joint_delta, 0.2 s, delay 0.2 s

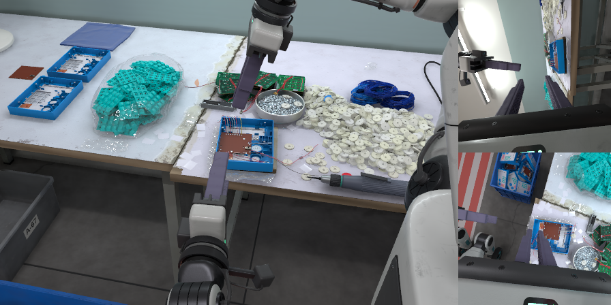R joints 29 117 -16 103 -62 85 -3, 362 -507 192, 26 3 -96, 12 -99 0, 14. L joints 98 -14 -121 86 -61 -33 -104, 368 -365 128, 9 -100 0, 0 0 -100, 52. Torso joints 169. Camera 253 176 625, 14 -76 -63, -98 -20 1

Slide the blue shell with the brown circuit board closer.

R494502512494504508499500 L507501503504505502499500 T459
